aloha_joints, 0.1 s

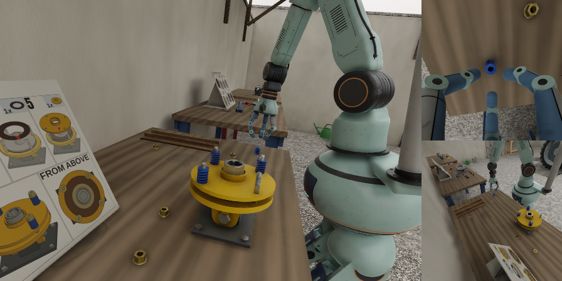R joints 42 16 136 27 25 -29, 243 -204 900, 6 9 -99, 78 -63 -1, 38, tips 0 -27 146, 23 13 147, -23 14 147. Torso joints 279. Base. Camera 230 812 1145, 20 -94 -28, -97 -24 11
[0.739, 0.286, 2.378, 0.479, 0.436, -0.500, 0.26, 0.000, -0.027, 0.146, 0.023, 0.013, 0.147, -0.023, 0.014, 0.147, 0.279, 0.000, 0.000, 0.000]

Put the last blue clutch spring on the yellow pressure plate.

[0.736, 0.312, 2.379, 0.504, 0.411, -0.525, 0.27, 0.000, -0.027, 0.146, 0.023, 0.013, 0.147, -0.023, 0.014, 0.147, 0.279, 0.000, 0.000, 0.000]
